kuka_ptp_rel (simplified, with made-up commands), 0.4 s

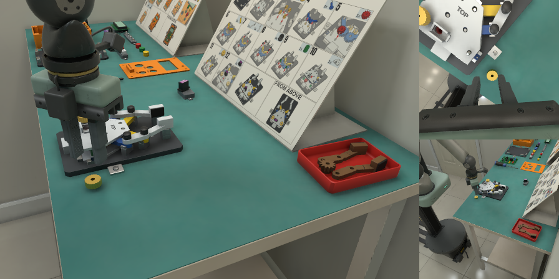R joints -12 19 0 122 1 39 -34, 448 85 59, 0 1 -100, 71 -71 0, 31. Torso joints 489. Camera 410 -401 363, 38 77 -52, 90 -43 3

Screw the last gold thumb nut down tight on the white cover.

PTP_REL {A1 2.21, A2 1.12, A3 1.29, A4 0.94, A5 -0.51, A6 -2.02, A7 -7.91}
